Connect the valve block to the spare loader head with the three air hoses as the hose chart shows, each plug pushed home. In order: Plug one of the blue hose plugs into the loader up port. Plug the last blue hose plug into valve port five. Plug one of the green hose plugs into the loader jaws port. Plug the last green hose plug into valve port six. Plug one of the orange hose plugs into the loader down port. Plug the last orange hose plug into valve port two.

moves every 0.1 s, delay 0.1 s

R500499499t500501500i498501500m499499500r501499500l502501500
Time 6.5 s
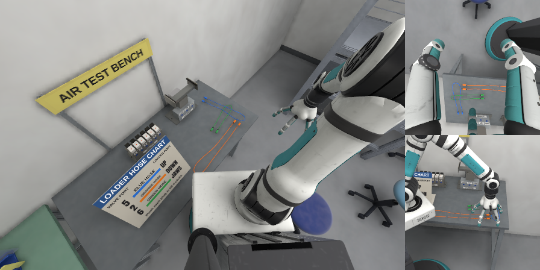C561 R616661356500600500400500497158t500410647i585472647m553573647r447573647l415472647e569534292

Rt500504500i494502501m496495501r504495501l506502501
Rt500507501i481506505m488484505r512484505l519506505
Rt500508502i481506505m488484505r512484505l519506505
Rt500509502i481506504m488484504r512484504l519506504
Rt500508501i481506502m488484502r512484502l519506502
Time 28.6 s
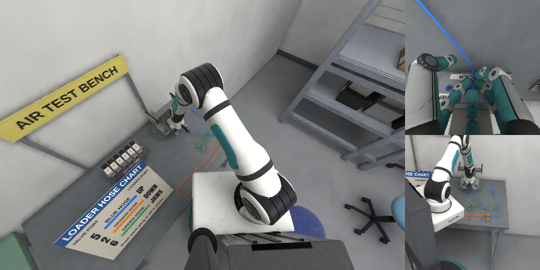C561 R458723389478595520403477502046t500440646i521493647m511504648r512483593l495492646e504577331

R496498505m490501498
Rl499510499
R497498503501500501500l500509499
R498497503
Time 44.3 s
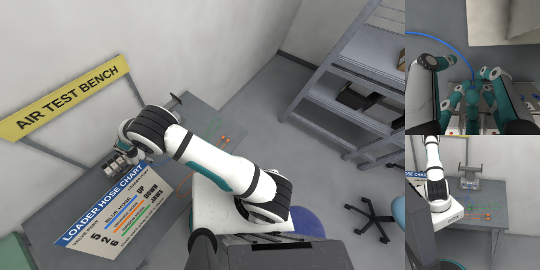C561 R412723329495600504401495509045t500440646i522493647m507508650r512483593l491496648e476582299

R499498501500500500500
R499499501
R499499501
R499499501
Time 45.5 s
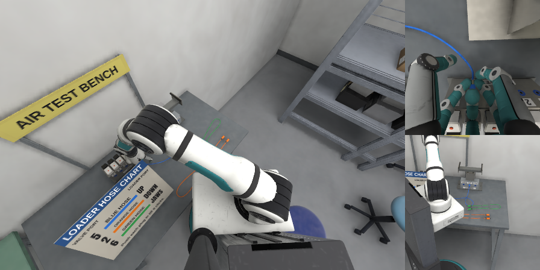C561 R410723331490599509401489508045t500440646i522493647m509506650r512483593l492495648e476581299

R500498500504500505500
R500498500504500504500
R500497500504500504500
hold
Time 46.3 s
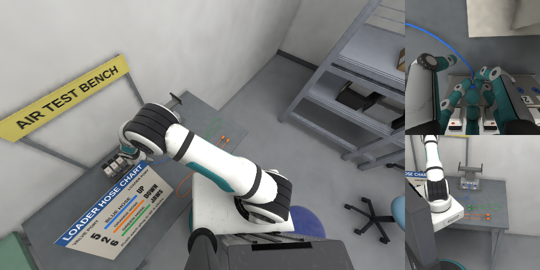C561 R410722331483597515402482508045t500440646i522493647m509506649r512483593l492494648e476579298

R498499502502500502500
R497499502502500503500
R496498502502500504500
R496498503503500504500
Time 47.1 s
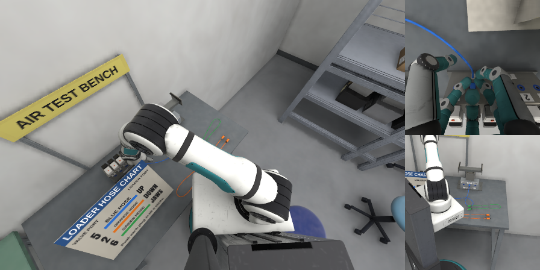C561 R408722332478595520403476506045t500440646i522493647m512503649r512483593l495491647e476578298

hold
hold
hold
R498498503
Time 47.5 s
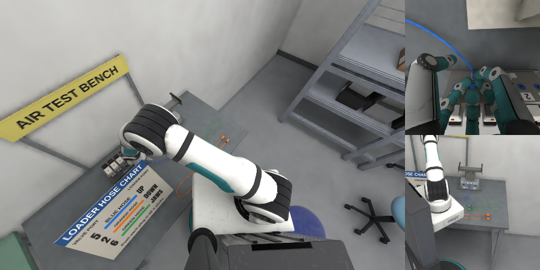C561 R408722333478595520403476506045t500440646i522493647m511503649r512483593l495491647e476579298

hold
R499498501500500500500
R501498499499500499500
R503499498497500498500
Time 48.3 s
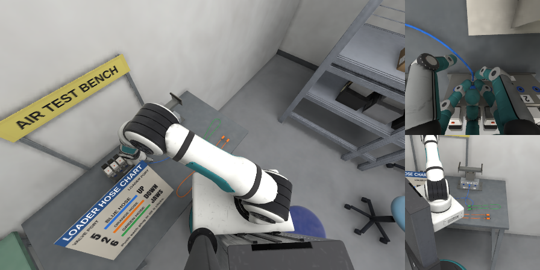C561 R410722331482597515402481508045t500440646i521493647m507510650r512483593l490498648e477578298

Rm497492497l506500497
Rm497493497l506501497
Rm497496499
Rl504502499
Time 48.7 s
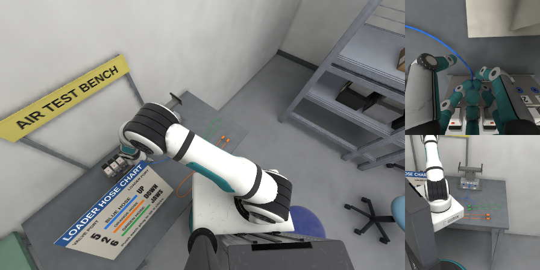C561 R410722330482597515402481508043t500440646i521493647m505506649r512483593l493497647e477578298

Rm504505501l494498501
Rm504505501
Rm504505501l494498501
R501499500m504506501l494498501
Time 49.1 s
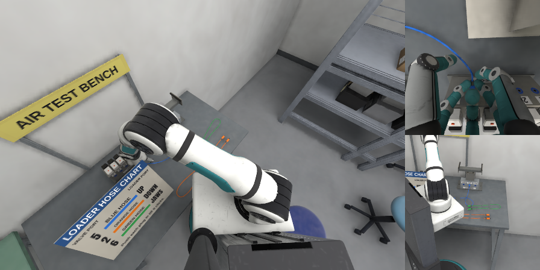C561 R411722330483597515402481508046t500440646i521493647m508509650r512483593l489496648e477578298

Rm503506501l494498500
Rm503506501l494498500
Rm503506500l494498500
Rm504506500l495498500
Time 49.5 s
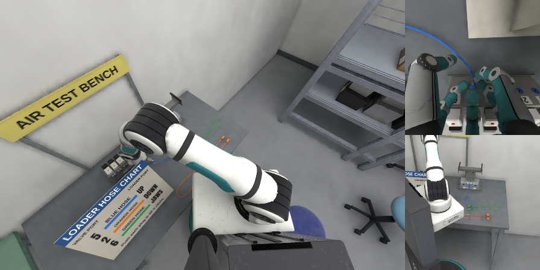C561 R411722330483597515402481508050t500440646i521493647m512515651r512483593l482494648e477578298

Rm504505500l497499499
Rm504505500
Rm503504499
Rm501502499
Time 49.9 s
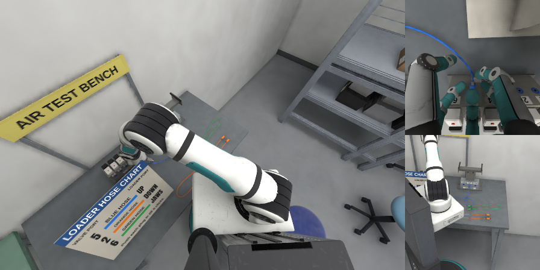C561 R411722330483597515402481508055t500440646i521493647m516521650r512483593l479493647e477578298

Rm499500498
R502498500500499500500m498498498
R505492502499493499500m498497498
R512487505498486499500m499498498
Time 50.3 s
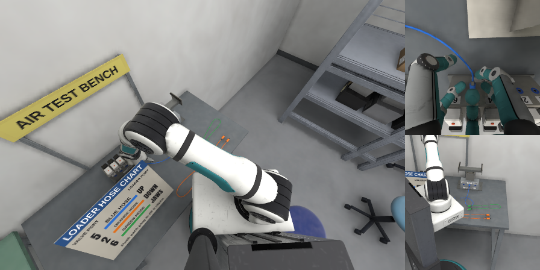C561 R411722331483597515402482506055t500440646i521493647m515521648r512483593l479493647e477578298

R527489511499479498500
R543494517500476496500
R551497519501475495500
R553499518502475495500
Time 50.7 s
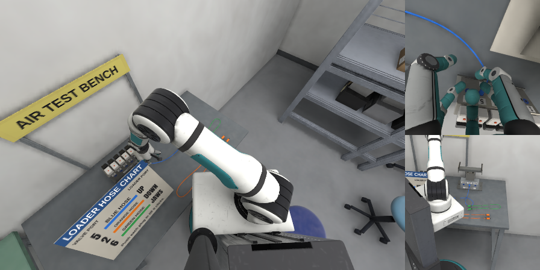C561 R427718337484598508405487472054t500440646i521493647m514519646r512483593l478493647e485571304

R553502517502476495500
R553502518502477495500
R554502518501477495500
R553502518501477495500
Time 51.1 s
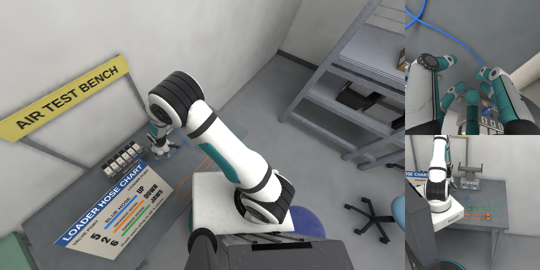C561 R449720345488599505420494441054t500440646i521493647m514519646r512483593l478493647e493566312

R554503517501477495500
R554503517501477496500
R553503517500477496500
R553503518500478495500
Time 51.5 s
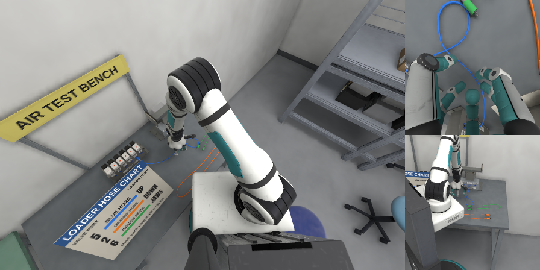C561 R469721351492600503440498420054t500440646i521493647m514519646r512483593l478493647e500565318

R553503517500478495500
R551504516500478496500
R546504514500480497500
R538505512500484497500
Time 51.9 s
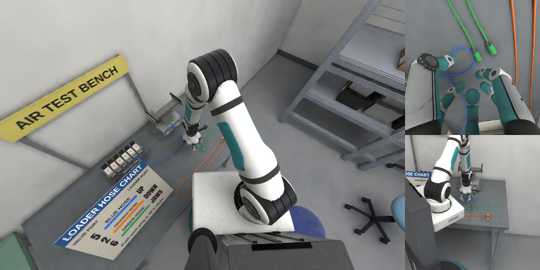C561 R493723359498600500472500404054t500440646i521493647m514519646r512483593l478493647e513565328

R525506508500490498500
R514507504500494499500
R506505501
R503501500
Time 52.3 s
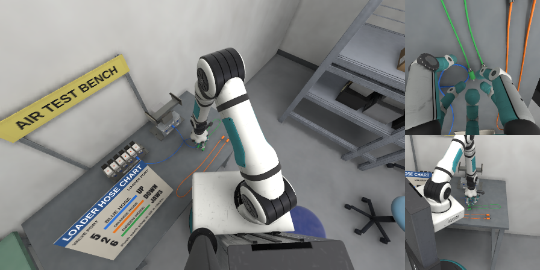C561 R500726361499600500483500402054t500440646i521493647m514519646r512483593l478493647e516567331

hold
hold
hold
R500504502500492500500
R500508505500483500500
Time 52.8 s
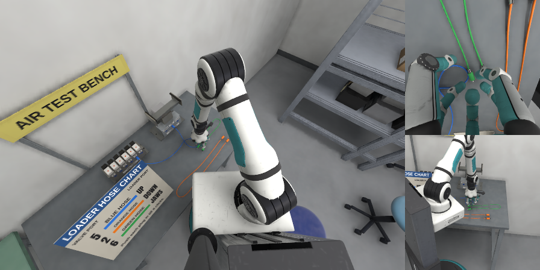C561 R500726362500600500482500402054t500440646i521493647m514519646r512483593l478493647e516567331

R500513507500479499500
R501516507500480500500
R501516504500488500500
R501514501
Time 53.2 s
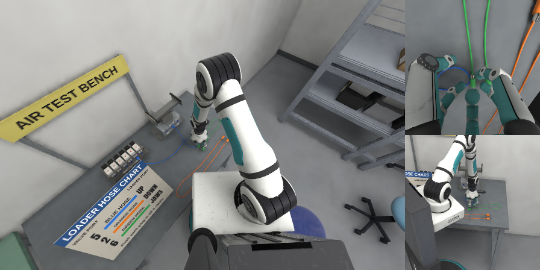C561 R500732365500600500509499400054t500440646i521493647m514519646r512483593l478493647e515573335

R501511498
R501508499
R501504499
Rm502502501
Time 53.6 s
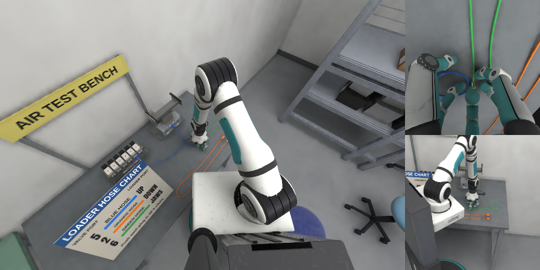C561 R500737365500600500513500401053t500440646i521493647m513518646r512483593l479493647e514577337

Rm503503502
Ri501500500m504504503l500499500
Rm505505503
Ri501499500m505506503l500498500
Rm506507503
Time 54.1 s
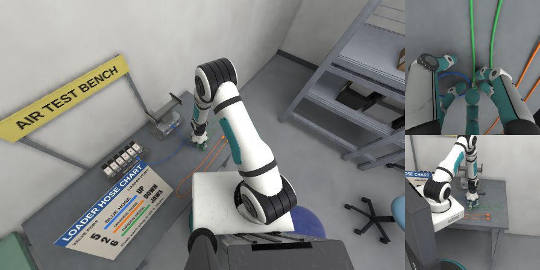C561 R500737365500600500512500401053t500440646i521493646m514519647r512483593l479493646e514577337

Rl499498501
R502500498m506508503l498499501
R502499498i499500500m507508503l498500501
R502499498m506508502l498501501
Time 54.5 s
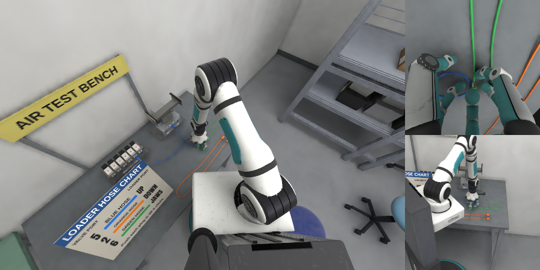C561 R500736365500600500513499401055t500440646i522493647m516522647r512483593l478492647e514577337

Rm504505501l500501500
Rm501501500
Rm497497499
R501499498m494493498
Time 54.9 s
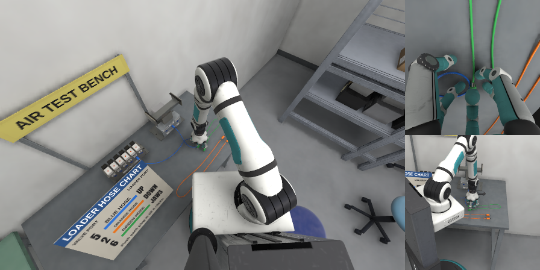C561 R500736365500600500512500401057t500440646i521493646m518524647r512483593l478493647e514577337

Rm493493498
Rm497496499l501501499
Rm501500500
Rm502502501l501500500
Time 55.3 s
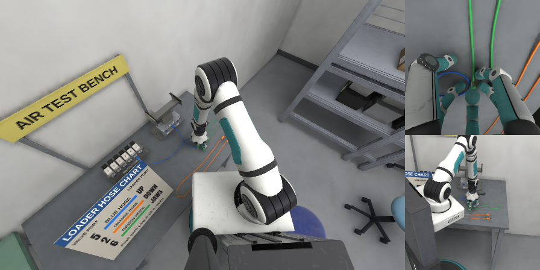C561 R500736365500600500512500401052t500440646i521493646m512517646r512483593l478493647e514577337

Rm496494500l506502500
Rm496495500
Rm496495500l506502500
Rm496495500l506502500
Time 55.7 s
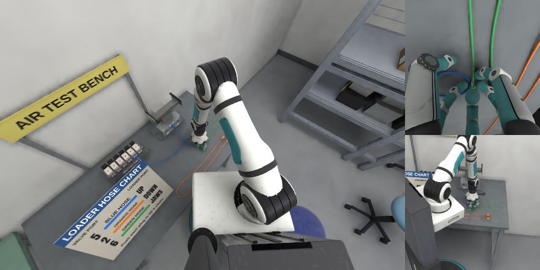C561 R500736365500600500512500401049t500440646i521493646m510513646r512483593l484495647e514577337

Rm496495499l506502499
Rm496494499l506502499
Rm496494499l507502498
Rm496494499l507502499
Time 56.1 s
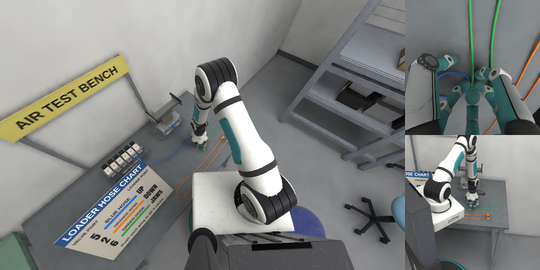C561 R500736365500600500512500401045t500440646i521493646m507509647r512483593l488496647e514577337

hold
Rm493494496l508502497
Rm490492494l509503496
Rm488491492
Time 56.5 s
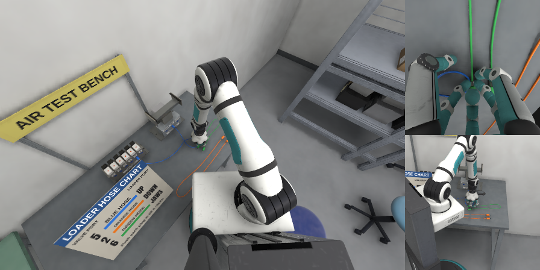C561 R500736365500600500512500401044t500440646i521493646m506507648r512483593l489496648e514577337

Rm488492492
hold
hold
hold
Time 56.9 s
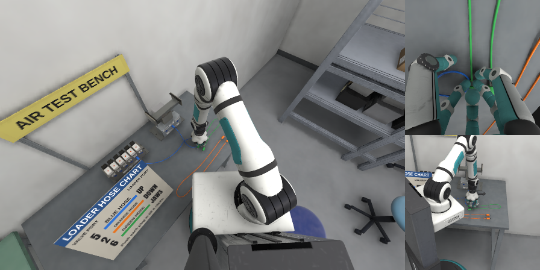C561 R500736365500600500512500401043t500440646i521493646m505506647r512483593l489496649e514576337

R501500500
R501498500
R501496500
R501494499
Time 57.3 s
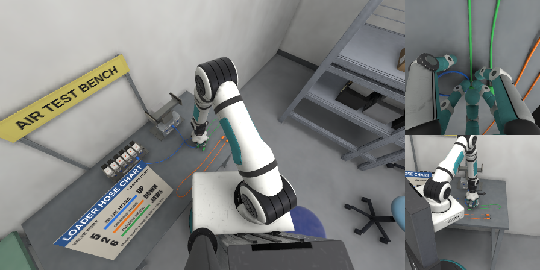C561 R500735365500600500512500401042t500440646i521493646m504506647r512483593l488495650e514576336

R501491499
R501488499
R501486499
R501486499
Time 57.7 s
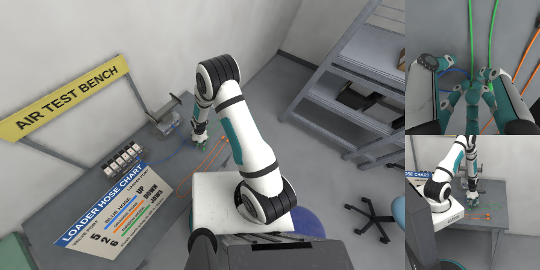C561 R500731365500600500512500401042t500440646i521493646m504506646r512483593l488494650e515572334

R500488499
R501491499
R501495499
R501497500
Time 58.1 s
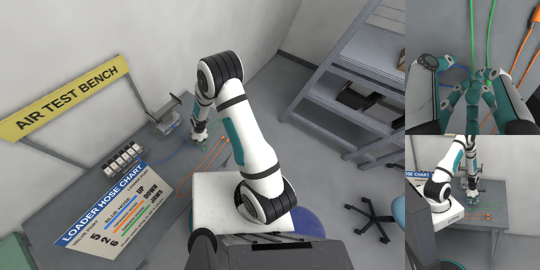C561 R500728365500600500512500401042t500440646i521493646m504506646r512483593l488494650e516570333

hold
hold
hold
R494499499500506501500
R486499500501514501500
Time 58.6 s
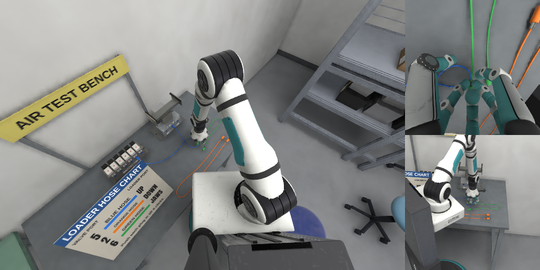C561 R499727365500600500509500400042t500440646i521493646m504506646r512483593l488494650e516569333

R477498501501523501500
R471497503501530501500
R468497503501534502500
R468497503501534502500
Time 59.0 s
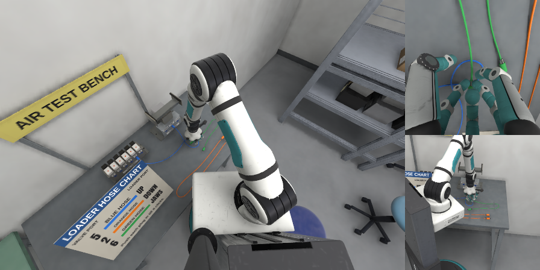C561 R489727366499600501475501403042t500440646i521493646m504506646r512483593l488494650e512570331

R468497502500535503500
R467497502500535503500
R467498502500535503500
R467497503500535503500
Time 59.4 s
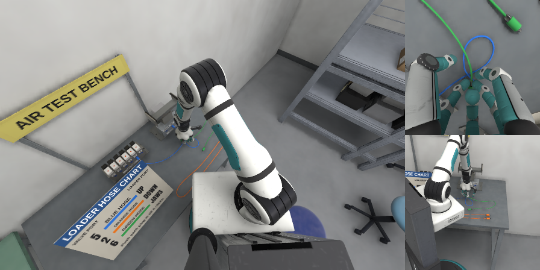C561 R474726368497600503431500428042t500440646i521493646m504506646r512483593l488494650e505572328

R467497502500534503500
R468497502500533503500
R472497502500530503500
R478497502499525503500
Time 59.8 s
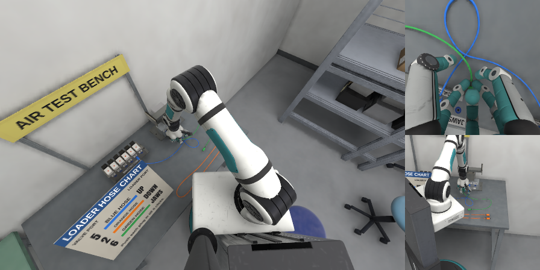C561 R459725369495600505403496474042t500440646i521493646m503506646r512483593l488494650e498576325

R485498501499517502500
R490499500500511502500
R495499499500506501500
hold
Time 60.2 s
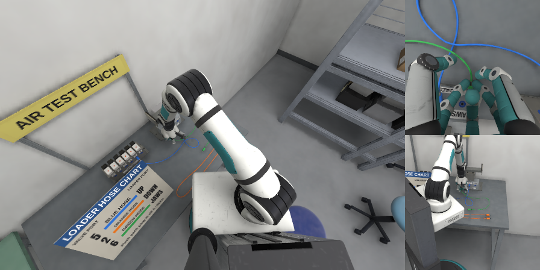C561 R454725370494600506400494493042t500440646i521493646m503506646r512483593l488494650e496577325

hold
hold
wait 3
R502496505501506502500
R502494510502511503500
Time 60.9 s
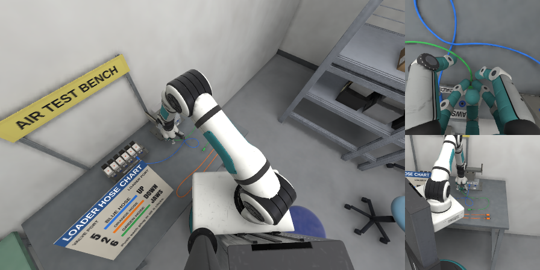C561 R454725370493600506400494494042t500440646i521493646m504506646r512483593l488494650e496578325

R499495512501510503500
R496497510501506502500
R497499505
hold
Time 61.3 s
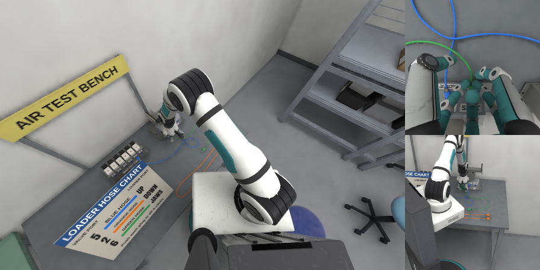C561 R453724375491599508401490507042t500440646i521493646m503506646r512483593l488494650e497578326

hold
hold
hold
R499498500500499500500
R498498501500498500500
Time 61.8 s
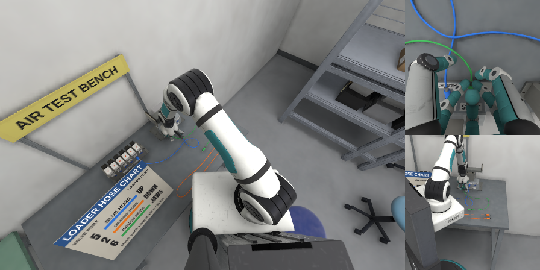C561 R452724375491599508401490506042t500440646i521493646m503506646r512483593l488494650e497578326

R499499501
R500499501
R500499501
R499499501
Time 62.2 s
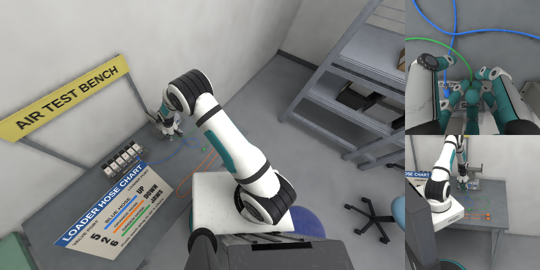C561 R452724376491599508401490505042t500440646i521493646m503506646r512483593l488494650e497578326

R499499501
R499498501
R499498501500500500500
R498498501
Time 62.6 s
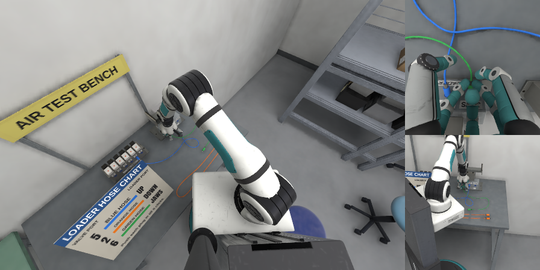C561 R451724377491599508401490505042t500440646i521493646m504505646r512483593l489493650e497579326

R499498500501500501500
R500497500502500502500
R500497500503500503500
R500497500503500504500
